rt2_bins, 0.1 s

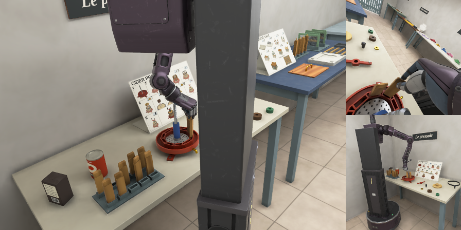R 110 -386 148, -3 -18 -98, -100 -8 4, 0, tips 13 32 105, 14 47 106, 6 36 57, -9 34 51, -18 34 46. Base. Camera -186 537 670, 33 -82 -47, -94 -34 -8

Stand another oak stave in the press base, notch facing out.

0 128 128 126 128 128 128 255 128 128 128 128 128 128 128 128 128 128 128 128 128 128 128 128 128 128
